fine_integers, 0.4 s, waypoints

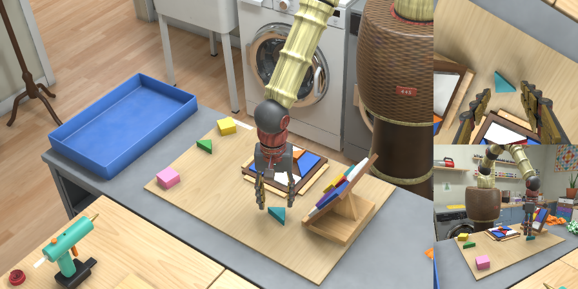R 711 -255 70, 0 0 -100, 23 -97 0, 60. Camera 1734 113 1194, -68 -35 -64, -37 92 -10
71100,-25460,6978,31195,3573,14,5974

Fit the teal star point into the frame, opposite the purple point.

71154,-25497,4778,31185,3671,18,5974
